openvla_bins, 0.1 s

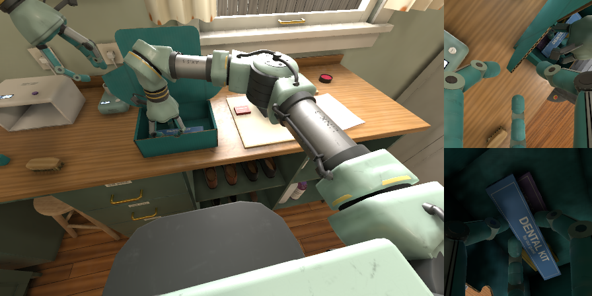R -173 -49 571, -1 61 79, 75 -52 41, 29, tips 0 -20 144, 25 15 147, -17 5 142. L -352 -220 457, 39 46 80, 92 -10 -39, 50, tips 0 33 147, 28 -16 147, -28 -16 147. Base. Camera 446, 0 -64 -77

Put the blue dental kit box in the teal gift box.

128 128 128 128 128 128 24 128 128 128 129 128 128 129 129 128 128 128 128 128 128 128 90 128 128 128 128 128 128 128 128 128 128 128 128
